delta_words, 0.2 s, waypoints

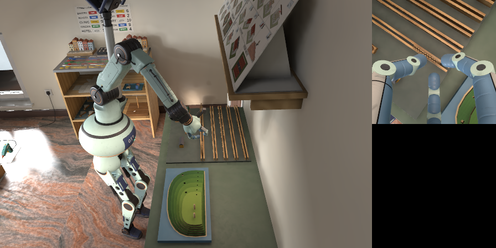R 26 890 1184, 41 82 39, 9 39 -92, 24, tips 0 -20 147, 18 10 146, -17 10 146. Base. Camera 1909, -3 57 82, 100 6 0

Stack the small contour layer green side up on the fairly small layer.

R right 5 away 47 tipnear 4 ccw 8 tipleft 1 open 1t500500500i500500500m500500500 B501499500
